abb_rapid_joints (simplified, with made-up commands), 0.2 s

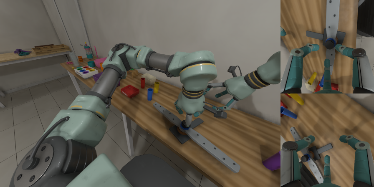R joints 90 17 -63 79 -124 104 -70, 594 15 1013, 18 47 -86, 19 -88 -44, 76, tips 0 -46 147, 40 23 147, -40 23 147. L joints 108 30 -86 124 -120 107 -103, 431 72 988, 28 -10 -96, -92 -30 -24, 50, tips 0 33 147, 29 -17 147, -29 -17 147. Torso joints 264. Base. Camera 92 54 1314, 61 52 -60, 64 -77 0
T_ROB_R: MoveAbsJ [89.8,17.2,-63.5,79.1,-124.1,103.6,-69.7], v10, fine, tool0;
T_ROB_R: g_MoveTo 75.9;
T_ROB_R: Set_thumb [0.0,-46.2,146.6];
T_ROB_R: Set_index [39.7,22.8,146.7];
T_ROB_R: Set_middle [-39.7,22.8,146.7];
T_ROB_L: MoveAbsJ [108.0,30.3,-85.6,123.6,-120.1,106.6,-102.7], v10, fine, tool0;
T_ROB_L: g_MoveTo 50.2;
T_ROB_L: Set_thumb [0.0,33.3,146.6];
T_ROB_L: Set_index [28.6,-16.5,146.6];
T_ROB_L: Set_middle [-28.6,-16.6,146.7];
Set_torso [263.6];
Set_base [0.0,0.0,0.0];

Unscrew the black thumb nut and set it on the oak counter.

T_ROB_R: MoveAbsJ [89.8,17.0,-63.6,78.8,-124.1,103.6,-69.8], v20, fine, tool0;
T_ROB_R: Set_thumb [0.0,-46.7,146.4];
T_ROB_R: Set_index [39.6,22.9,146.8];
T_ROB_R: Set_middle [-39.5,22.9,146.8];
T_ROB_L: MoveAbsJ [107.9,30.4,-85.7,123.4,-120.1,106.5,-102.8], v20, fine, tool0;
T_ROB_L: g_MoveTo 50.4;
T_ROB_L: Set_thumb [0.0,33.4,146.7];
T_ROB_L: Set_index [28.9,-16.7,146.7];
T_ROB_L: Set_middle [-28.9,-16.7,146.7];
